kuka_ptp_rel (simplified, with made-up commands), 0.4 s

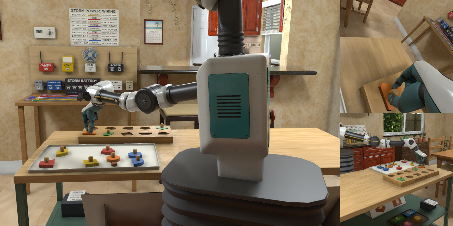R joints 73 16 25 -4 -57 17, 720 -446 62, 1 0 -100, 88 -48 1, 4, tips 15 32 124, 16 57 125, 7 45 62, -10 42 56, -22 42 51. Torso joints 283. Base. Camera -95 854 461, 30 -93 -21, -95 -31 2

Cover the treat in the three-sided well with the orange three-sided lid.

PTP_REL {A1 -0.25, A2 0.02, A3 0.54, A4 0.08, A5 -0.28, A6 -0.01}
GRIP(0.0)
SET_thumb({thumb_x 1.2, thumb_y -3.4, thumb_z 1.2})
SET_index({index_x -0.6, index_y 3.4, index_z 1.6})
SET_ring({ring_x 0.3, ring_y 1.1, ring_z -1.0})
